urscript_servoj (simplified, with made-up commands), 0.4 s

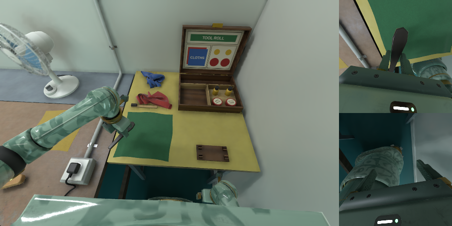R joints -23 -1 -8 97 18 -81 32, 186 -193 606, 0 0 -100, 0 -100 0, 110. L joints 37 42 -48 116 97 -128 70, 388 218 864, -1 1 -100, -49 -87 0, 28. Torso joints 355. Base. Head 3 54. Camera 133 4 1381, 58 3 -81, 5 -100 0
right: servoj([-0.3992, -0.0088, -0.1457, 1.6940, 0.3200, -1.4140, 0.5582])
right: rq_move(0)
left: servoj([0.6454, 0.7287, -0.8410, 2.0175, 1.6948, -2.2348, 1.2181])
left: rq_move(191)
set_torso([0.355])
set_base([0.000, 0.000, 0.0000])
set_head([0.0509, 0.9491])

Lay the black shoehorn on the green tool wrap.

right: servoj([-0.4479, -0.0316, -0.1298, 1.8393, 0.3461, -1.5239, 0.5668])
right: rq_move(31)
left: servoj([0.6688, 0.6763, -0.8576, 1.9684, 1.6822, -2.2475, 1.0666])
left: rq_move(202)
set_base([0.000, 0.000, 0.0003])
set_head([0.0533, 0.9487])
